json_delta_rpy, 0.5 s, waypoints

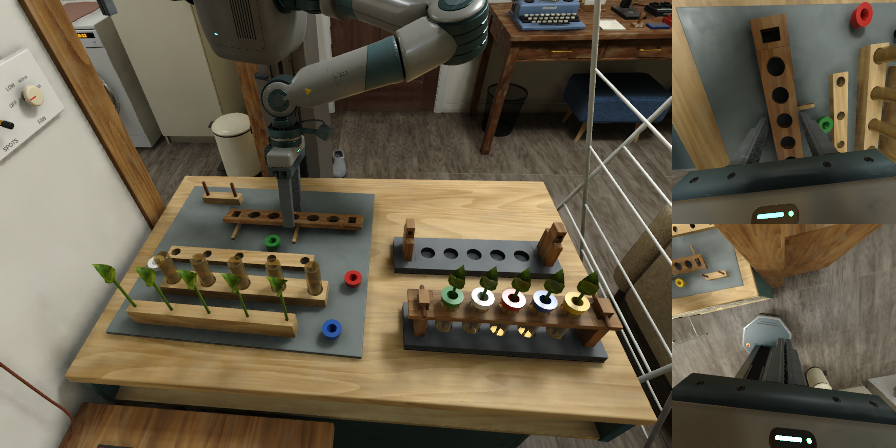R 373 -142 1259, 0 0 -100, 0 -100 0, 2. L 504 369 911, 25 8 -97, 92 30 26, 59. Base. Camera 998 744 1485, -62 -33 -71, -43 90 -5

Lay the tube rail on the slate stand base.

{"right": {"position": {"x": -0.2, "y": 0.0, "z": 0.0}, "grip": 0.05}, "left": {"position": {"x": -0.2, "y": -0.1, "z": 0.6}, "rotation": {"roll": -0.1, "pitch": 0.0, "yaw": 0.0}, "grip": 0.32}, "base": {"forward": 0.0, "left": -0.1, "turn_left": 0.0}}
